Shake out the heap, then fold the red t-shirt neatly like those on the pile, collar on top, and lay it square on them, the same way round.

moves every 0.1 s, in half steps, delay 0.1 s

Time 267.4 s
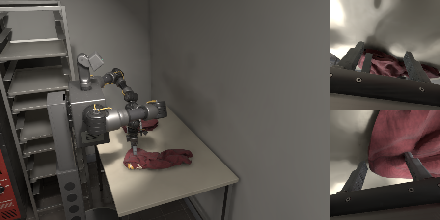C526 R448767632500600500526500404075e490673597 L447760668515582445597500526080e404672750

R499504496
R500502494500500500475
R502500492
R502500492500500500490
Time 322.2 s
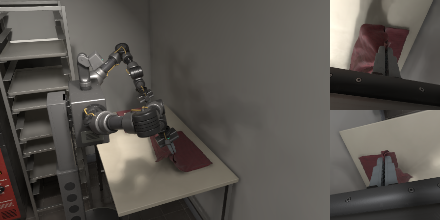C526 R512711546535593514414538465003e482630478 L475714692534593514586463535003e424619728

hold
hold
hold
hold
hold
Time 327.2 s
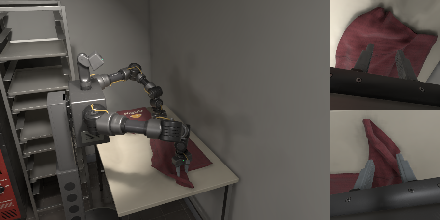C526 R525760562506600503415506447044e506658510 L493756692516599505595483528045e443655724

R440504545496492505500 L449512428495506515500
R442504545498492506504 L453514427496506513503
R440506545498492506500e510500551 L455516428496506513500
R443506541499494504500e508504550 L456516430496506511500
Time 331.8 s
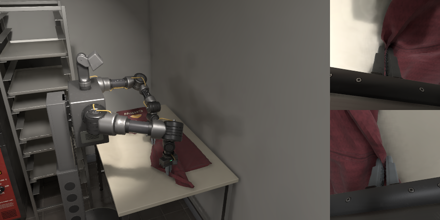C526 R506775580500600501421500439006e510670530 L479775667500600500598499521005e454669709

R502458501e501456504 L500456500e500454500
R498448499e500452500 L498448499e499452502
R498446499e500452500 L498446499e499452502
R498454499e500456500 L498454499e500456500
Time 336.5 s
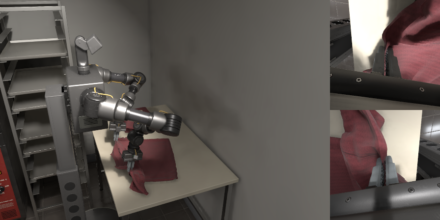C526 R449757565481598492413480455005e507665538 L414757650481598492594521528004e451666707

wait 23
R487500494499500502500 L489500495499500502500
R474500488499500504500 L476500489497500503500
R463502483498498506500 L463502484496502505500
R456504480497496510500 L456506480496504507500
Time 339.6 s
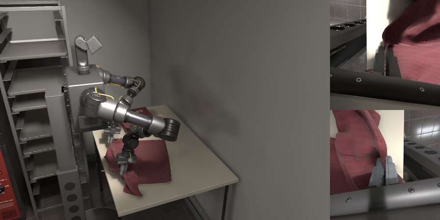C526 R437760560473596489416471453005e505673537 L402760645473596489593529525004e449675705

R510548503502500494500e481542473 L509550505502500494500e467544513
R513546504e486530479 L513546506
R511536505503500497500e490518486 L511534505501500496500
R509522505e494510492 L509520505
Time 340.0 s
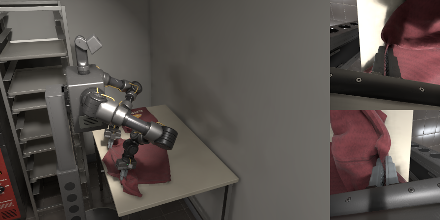C526 R438770560475596489416473453005e501682532 L403770645475596490593527525004e442684707

L506510502
hold
R501502498
hold
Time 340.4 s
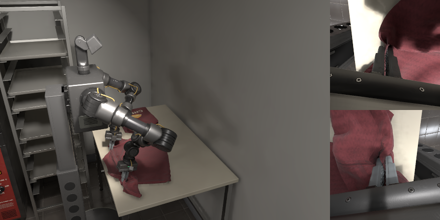C526 R439773561476597491416474453005e500683531 L405773646476597490593526525004e441685708

hold
hold
hold
L501500498
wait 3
R501500498498500499516 L500498500500500500517
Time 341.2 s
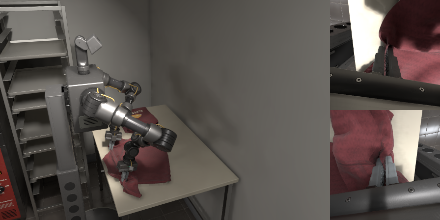C526 R439773560476597491416474453005e500683530 L405773646476597490593526525004e441685708

R501498498498500499530 L500496500500500500531
R500498500 L500494500
R500496500 L501494498
R500494500 L501492498
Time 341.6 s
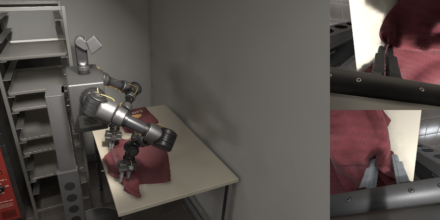C526 R439772560476597490416474453035e500683531 L405772646476597490593526525004e441685708

R502488501 L502488501500500500532
R505472504502498501500 L505472504500502500500
R511456505502494501505 L511456505500506500506
R520446508502490499500 L520448510499512498500
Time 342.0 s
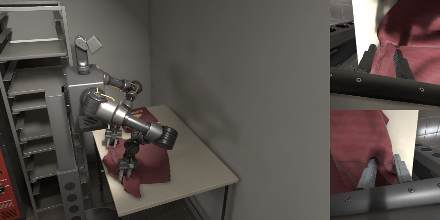C526 R440769561476597490416474452035e502680532 L405769646476597490594526524038e443683707

R531446509502486499500 L531448514497520497500
R535460509505480497500 L539460516497526495500
R534478506505476497500 L541476517498532493500
R537488501506476495500 L545486518496534493500
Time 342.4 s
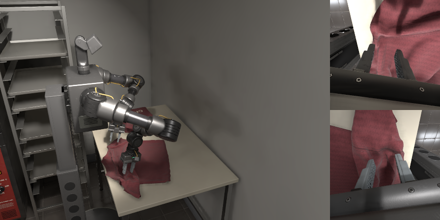C526 R446759562478597491421477443040e506671533 L411759649477597492597523511040e448672708

R542488500507476496500 L550488520496534493500
R544488501507476496500 L558490522497534491500
R546490499506476495500 L562492523497534491500e503462509
R547492498506476495500 L564492524499534491500e504462514
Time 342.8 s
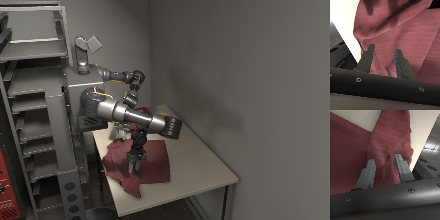C526 R456756563483598492434483427040e507665529 L424756653482598494597517482040e449665711

R549492498507476496500 L565492526499534491500e499468516
R548494500508478494500 L566494524497534491500e494474519
R548496500506478494500 L566494524497534491500e495474515
R546496501506476495500 L564496524497534491500
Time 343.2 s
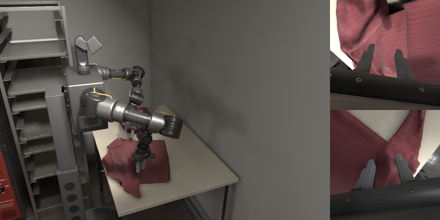C526 R466754562488599494447489416040e507660523 L438754658487599496590510457040e448658714

R546498501506476495500e500480479 L564498524499534491500
R544498501506476495500 L562500523498534493500
R546500501506478495500 L563500521497534495500
R544504501503478497500 L564502522499536496500
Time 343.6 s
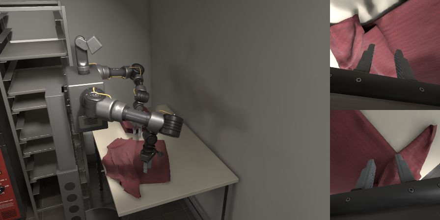C526 R475754562492600496461493408040e507656518 L450754663491600497579505438040e448653716

R544506501503478497500 L564504524500536494500
R545506503503478497500 L564508524500534494500
R543508503503478497500 L564510524501534496500e513488483
R543512503501478496500 L564512522501536496500
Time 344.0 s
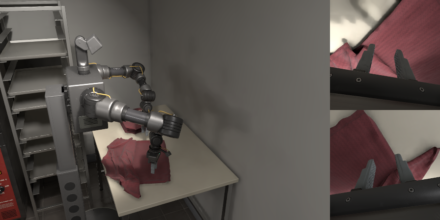C526 R486755563495600498479497402040e507655515 L466755668495600498557502418040e449651716

R541514502501478496500 L563512521499536496500
R541516504503478497500 L563516521500536494500
R541518504503478497500 L562518523500534494500
R541520504503478497500 L563520521501534496500
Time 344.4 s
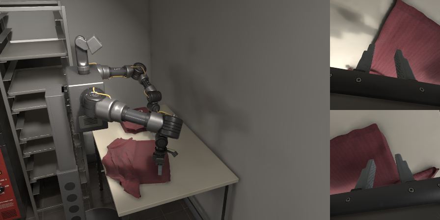C526 R494758563497600498494498400040e506655514 L478758672497600499537501407040e452650711

R537520503503480497500 L559520520501534496500e508518480
R529516502501484496500 L544516513501526496500e504522487
R518510501501490498500 L526510510499516498500
L513504506499508498500
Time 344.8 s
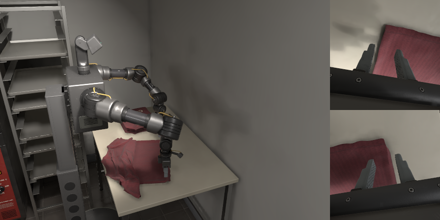C526 R502762564500600499509500400040e506657515 L491762676499600500513500401040e454654707

L503500503501502498500
R498500501
hold
hold
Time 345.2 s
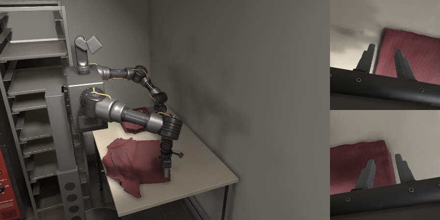C526 R502762564500600500510500401040e506657515 L492762677500600500511500401040e454654706

L500500500
hold
L498500499
hold
hold
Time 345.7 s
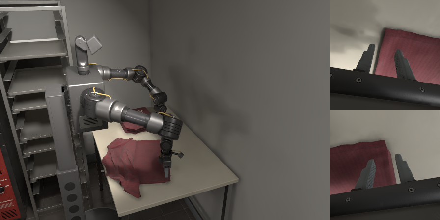C526 R503763564500600500510500401040e506657515 L492763677500600500511500401040e454654706

hold
R500510500 L499510502
R498520499e500508506 L499522502
R498532499 L498532499
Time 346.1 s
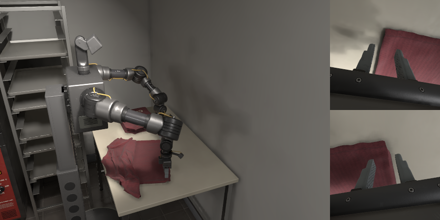C526 R503764564500600500510500401040e506658515 L492764677500600500511500401040e454655706

R498538499 L499538498
R496542499 L500542500
R498540499 L500540500
R498530499 L500530500
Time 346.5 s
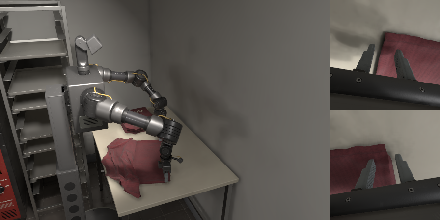C526 R502772564500600500510500401040e506662517 L492772677500600500511500401040e454661704

R498518499 L498520499
L500508500
R500502500
hold
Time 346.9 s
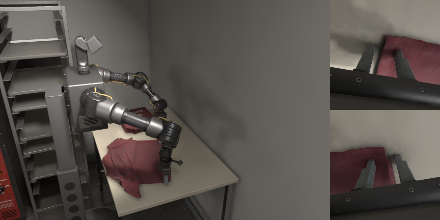C526 R502776564500600500510500401040e505666518 L492776677500600500511500401040e454665702

hold
R499500502500500500490 L501500498500500500490
R499500504500500500480 L501500496500500500480
R498500506 L499502496
R498502506500500500490 L499502496500500500490
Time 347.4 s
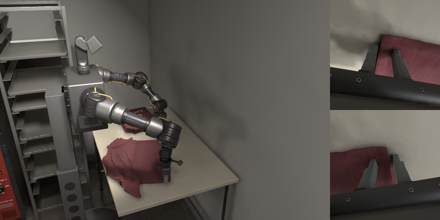C526 R502776564500600500510500401032e505666518 L492776676500600500511500401029e454665702

R500502506500500500490 L500500494500500500490
R500500506500500500493 L501500496500500500494
R499500504500500500495 L501502496500500500495
R499502504 L502502494
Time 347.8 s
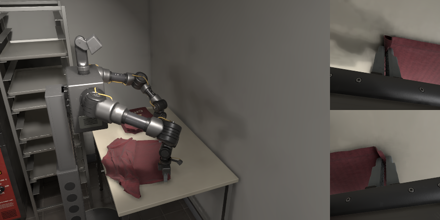C526 R502776566500600500510500401006e505666519 L492776675500600500511500401004e454665701

hold
hold
hold
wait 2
R500484500500498500500 L494484498
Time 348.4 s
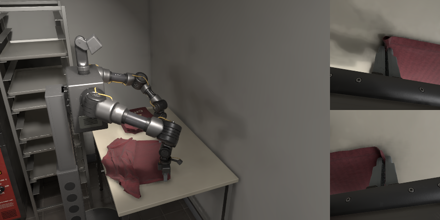C526 R502776566500600500510500401004e505666519 L492776675500600500511500401003e455665701

R499464502500496500500 L490464499500498500500e495486522
R499446502500496500500 L487446500500494500500e490474533
R495434503500496500500 L484434499500494500500
R497426503500494500500 L480426498500494500500
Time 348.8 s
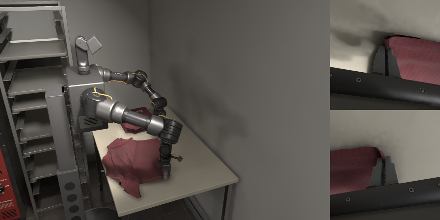C526 R502769566500600500512500401004e506662518 L490769674500600500513500401003e453661705

R497428503500494500500e508444500 L477426499500494500500
R497428503498494499500e508444500 L477428499499494502500
R496428505498494499500e505452497 L477430499499494502500
R496428505500494500500e502448499 L477430499499494502500
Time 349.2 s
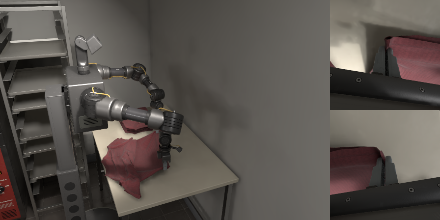C526 R501755567500600500516500401004e508650517 L486755674501600500516500401003e451651712

R494430505499494502500e502448499 L477428501500494500500
R494430506499494502500 L473428500502496501500
R494430506500494500500 L471430499501496502500e489440515
R493430508500494500500 L472432502499494502500e485440516
